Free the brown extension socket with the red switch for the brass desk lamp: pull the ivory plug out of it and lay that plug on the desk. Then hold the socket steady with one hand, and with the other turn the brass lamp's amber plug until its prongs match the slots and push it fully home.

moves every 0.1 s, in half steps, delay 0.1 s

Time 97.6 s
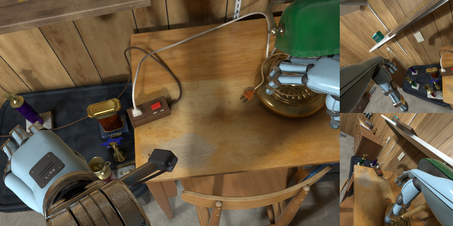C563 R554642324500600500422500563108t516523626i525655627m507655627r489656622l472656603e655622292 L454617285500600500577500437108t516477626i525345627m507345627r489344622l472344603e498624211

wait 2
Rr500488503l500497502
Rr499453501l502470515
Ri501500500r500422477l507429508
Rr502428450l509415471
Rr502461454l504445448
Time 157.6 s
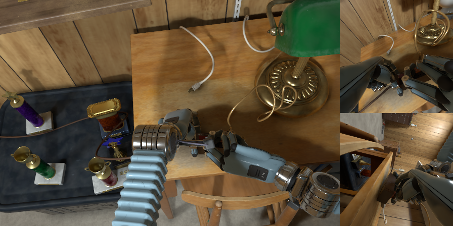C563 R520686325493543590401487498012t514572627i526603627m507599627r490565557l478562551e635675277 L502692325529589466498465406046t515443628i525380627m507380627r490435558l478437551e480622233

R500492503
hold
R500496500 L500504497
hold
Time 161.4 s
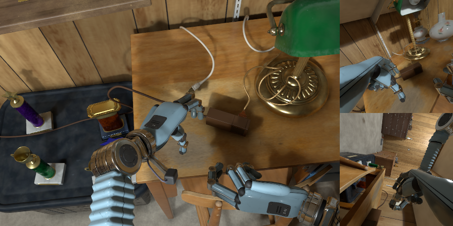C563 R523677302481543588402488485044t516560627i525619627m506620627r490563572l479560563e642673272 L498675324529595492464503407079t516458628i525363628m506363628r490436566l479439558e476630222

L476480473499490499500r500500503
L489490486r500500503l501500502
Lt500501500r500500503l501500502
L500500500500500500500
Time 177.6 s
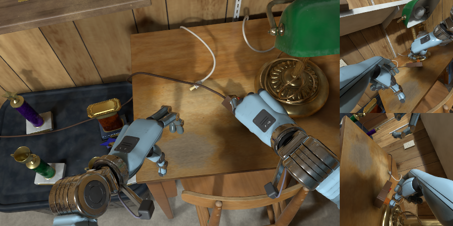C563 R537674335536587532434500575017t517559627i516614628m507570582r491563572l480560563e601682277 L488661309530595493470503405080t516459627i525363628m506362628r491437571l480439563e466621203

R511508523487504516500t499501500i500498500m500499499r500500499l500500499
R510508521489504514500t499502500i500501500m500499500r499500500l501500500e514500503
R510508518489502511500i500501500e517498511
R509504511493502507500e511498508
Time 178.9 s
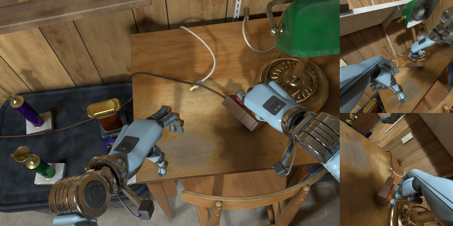C563 R541682341526594520436501576012t517563627i516613628m507570582r491563571l480560562e607682277 L488661309530595493470503405080t516459627i525363628m506362628r491437571l480439563e466621203

R507526504t499501500m501499496r500500497l500500497
R503518503r500500496l501500497
R501506501i500502500m500499500r500500501l501500501
Rt499501499
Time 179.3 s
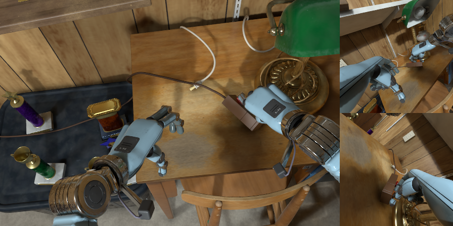C563 R542687342526594520436501576011t517563627i516611628m507569581r491563569l479560560e610683274 L488661309530595493470503405080t516459627i525363628m506362628r491437571l480439563e466621203

Ri500496500
Rt499503499
Rt499505500i500495500
Rt499505501i500495500
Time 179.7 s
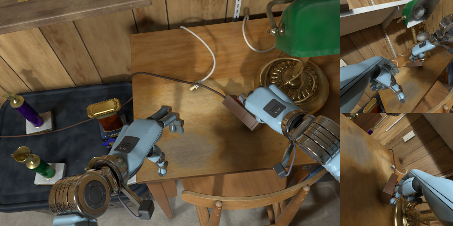C563 R542687342525595520435501576009t517564627i516609628m506569581r491563571l480560563e611682274 L488661309530595493470503405080t516459627i525363628m506362628r491437571l480439563e466621203

Rt499505502i500495500
Rt499507499i500500499
Rt499505499i500497499
Rt500514494i503482496m501500497r500500498l500500498
Rt501521491i505472493m501499496r500500496l501500496
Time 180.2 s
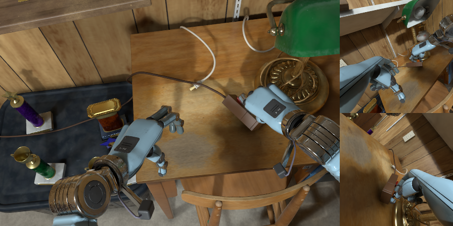C563 R542687342525595520435501576001t517571628i516608627m506568582r491563571l480560563e611683274 L488661309530595493470503405080t516459627i525363628m506362628r491437571l480439563e466621203

Rt501524490i505470491m501499496
Rt501520493i503476493m500499496r500500496l501500496
R500498497503500497500t501520492i502473492r500500496l501500497
R500494497507500490500t499517492i501476493m501499496r499500496l501500497
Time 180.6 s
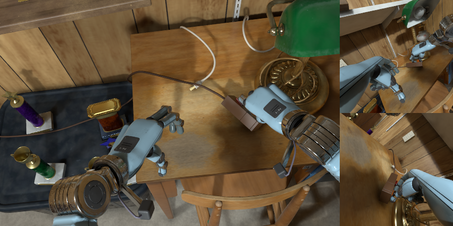C563 R542687342525595521436501576000t518573627i519606628m506567581r491563567l480560558e611683274 L488661309530595493470503405080t516459627i525363628m506362628r491437571l480439563e466621203

R503492497513502484500t499513495i500482496m501499496r499500496l500500497
R504494499514502483500t500515494i501480495m501499496r499500496l500500497
R503496497515502482500t500514495i503483496m501499496r500500496l500500497
R503498497517502480500m501499496l500501497
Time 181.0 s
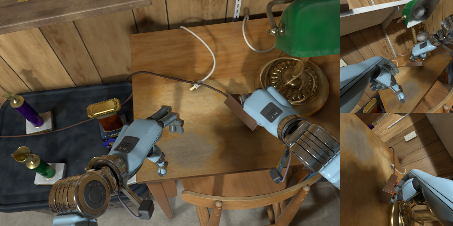C563 R543686342535590528436501577000t517572627i517605628m507568576r490562562l479561554e610682275 L488661309530595493470503405080t516459627i525363628m506362628r491437571l480439563e466621203

R503500497517502480500t501513495m500499496r500501498
R503502497515502479500m500499496r499502498l500501498
R503504497517502477500t501516494i503480495m500499496
R503504497517502477500t501518493i504478493m500500496r499502499
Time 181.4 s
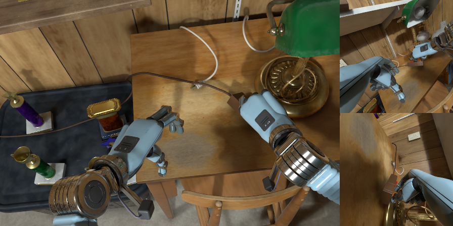C563 R544685342549579538438501578000t516572627i516605628m507568573r491563559l478562551e609682275 L488661309530595493470503405080t516459627i525363628m506362628r491437571l480439563e466621203

R503504497518502479500t502520492i505475492m500500496
R503506497517502477500t502522491i505473491m500500496
R504508496517504477500t502524490i504471490
R504510499515504479500m500500497
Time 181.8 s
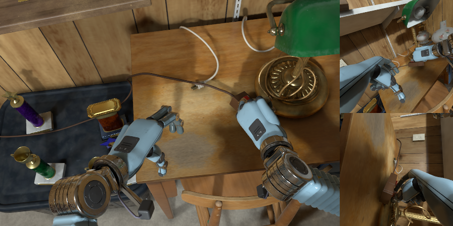C563 R545686342562563547439501579000t516572627i518605627m507568569r490564558l478562551e608682276 L488661309530595493470503405080t516459627i525363628m506362628r491437571l480439563e466621203

R504508499514502480500
R504508499513502482500t503524490
R504508499511502483500
R504506499510502484500e499498510
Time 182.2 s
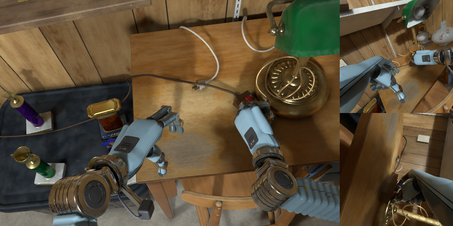C563 R546687342571547552441500581000t516572627i518605627m507569567r490564558l478562551e608682277 L488661309530595493470503405080t516459627i525363628m506362628r491437571l480439563e466621203

R503504500
R500502500501500496500
hold
R501500499
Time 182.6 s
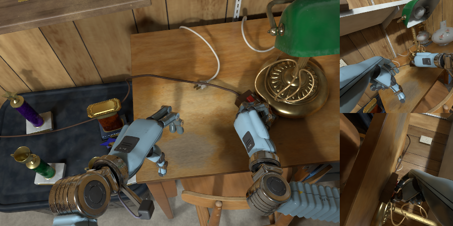C563 R547688342575539554441500581000t517572627i518605627m507569567r490564558l478562551e608682278 L488661309530595493470503405080t516459627i525363628m506362628r491437571l480439563e466621203

hold
hold
R501500501501500496500
R503502503504502493500
R504504501507502490500
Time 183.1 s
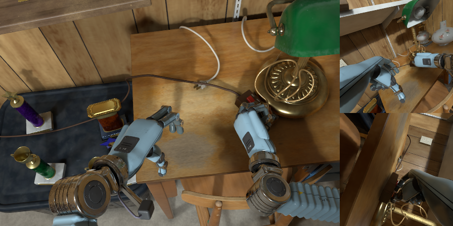C563 R547688342575537554441501581000t517572627i518605627m507569567r490564558l478562551e608682278 L488661309530595493470503405080t516459627i525363628m506362628r491437571l480439563e466621203

R504504501508500489500
R504504501508500489500
R503504503506500491500
R501504501503500494500
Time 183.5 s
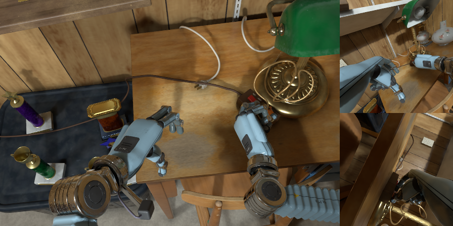C563 R548688343578528556442500581000t517572627i518605627m507569567r490564558l478562551e608682279 L488661309530595493470503405080t516459627i525363628m506362628r491437571l480439563e466621203

R503504500503500497500t502518493i502478494
R503504500t501506498i501492499m500500499
Rt500499500i501501500m500500499
Rt500497500i501503500m500499500
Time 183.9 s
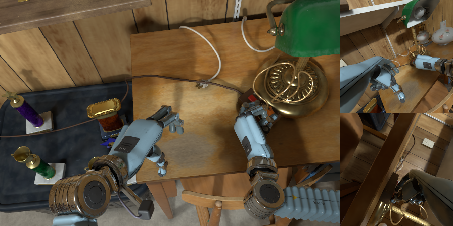C563 R548689343578525557441499581000t516571627i517605627m507569567r490564558l478562551e608682279 L488661309530595493470503405080t516459627i525363628m506362628r491437571l480439563e466621203

Rt500497501i501505500m500500501
Rt500492499i500508500m500501504r500501504l501499505
Rt500495499i499508500m500501508r500499505l501499504
Rt500498499i498507500m500501508r500499509l502499507
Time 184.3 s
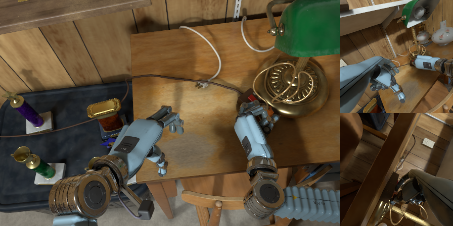C563 R548689343579525557442499581005t516568628i518609627m507569567r490564558l478562551e608682279 L488661309530595493470503405080t516459627i525363628m506362628r491437571l480439563e466621203

Rt500500498m500501507r500500505l501500504
Rt500504498i499502500r500501505l501501504
Rt499501499i499498500m501497507r500500505l501500505
Rt499502500i500496500l501500503
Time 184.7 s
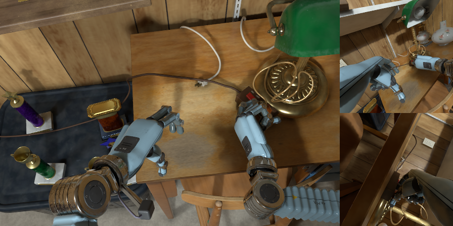C563 R548689343579525557442500581017t517561627i516617627m506572575r490564566l479561559e608682279 L488661309530595493470503405080t516459627i525363628m506362628r491437571l480439563e466621203

Rt499510499i502486498m501497501r500499499l501500499
Rt499517498i503478496m500499496r500500496l501500496
Ri503482496r500500496
Rt499512498i502485497m500499496r500500496l501500497
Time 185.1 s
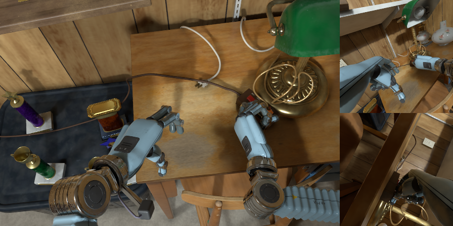C563 R548689343579525557442500581002t518569627i517606626m507569579r491563568l479561560e608682279 L488661309530595493470503405080t516459627i525363628m506362628r491437571l480439563e466621203

Rt499509499i501491499m501499496r500500496l501500497
R500498500t499503500i500496500r500500496l501500497
Rt498498501i499501501m501499496r499500496l500500497
hold
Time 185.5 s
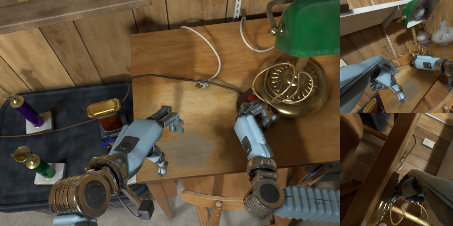C563 R548689343579525557442500581000t518572628i517607627m506565579r491563564l479561556e608682279 L488661309530595493470503405080t516459627i525363628m506362628r491437571l480439563e466621203

R499498499t498499500m501500498r500501500l501500500
R489492492t500501500i501499500m500501500r500500501l501500501
R476486482t500500499i500500499
R469482475i500502499m500501500
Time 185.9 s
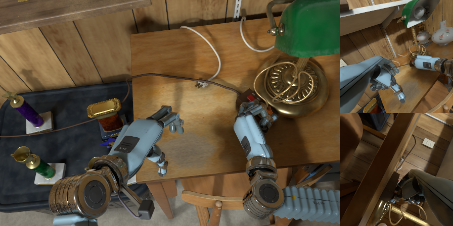C563 R547688342579525557442500581000t518571628i516608628m506565578r491563562l479561555e607682279 L488661309530595493470503405080t516459627i525363628m506362628r491437571l480439563e466621203

R469480472t500502498i500500499
R474474472497496503500t499495499i500502500
R483470472493492507500t499491500i501507501m501502501r500500503l501499503
R491462469489486511500t497488501i500508501l501499505
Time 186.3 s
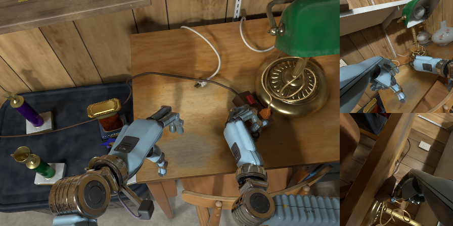C563 R541684336578526557441500580000t519571627i516610627m506566578r491563563l479561555e601682277 L488661309530595493470503405080t516459627i525363628m506362628r491437571l480439563e466621203

R497454466486482514500t498494500i500505500m501502502r500500503l501500505e514500497
R501454467485482516500t498494501m500502502r500500503l501500503
R501458470486484514500t499496499m500501502l501500502
R501466476490488510500t500503498r500500503l501500502
